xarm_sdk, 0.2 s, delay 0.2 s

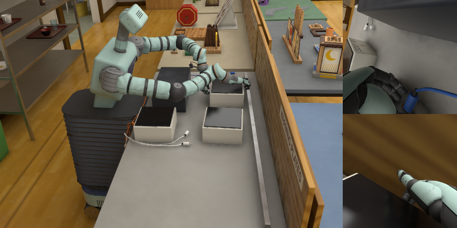R 746 73 60, 27 29 -92, 96 -10 25, 0, tips 54 81 67, 19 67 88, 4 71 93. L 565 72 58, 39 16 -91, 9 97 21, 30, tips 13 -18 104, 21 -61 106, 5 -61 105. Base. Camera 637 -1640 934, -14 85 -51, 99 13 -6
right.set_servo_cartesian([746.3, 73.1, 60.4, 164.8, -17.9, 88.9])
right.set_gripper_position(0)
right.move_thumb(54.2, 80.8, 66.6)
right.move_index(19.2, 67.0, 87.8)
right.move_middle(4.3, 70.8, 93.3)
left.set_servo_cartesian([565.1, 72.1, 57.8, 167.0, 21.2, 170.0])
left.set_gripper_position(313)
left.move_thumb(13.4, -18.4, 104.3)
left.move_index(20.5, -60.6, 105.5)
left.move_middle(5.1, -60.6, 105.3)
base.move(0.0, 0.0, 0.0)

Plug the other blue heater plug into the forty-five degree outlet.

right.set_servo_cartesian([746.2, 73.0, 60.3, 164.8, -17.9, 88.9])
right.move_thumb(54.3, 80.7, 66.6)
right.move_index(19.2, 67.2, 87.9)
right.move_middle(4.3, 70.9, 93.3)
left.set_servo_cartesian([564.2, 81.7, 91.4, 167.0, 21.2, 169.9])
left.set_gripper_position(314)
left.move_thumb(12.4, -18.4, 104.3)
left.move_index(20.4, -60.5, 105.6)
left.move_middle(5.0, -60.6, 105.4)
base.move(0.0, -0.1, 0.0)
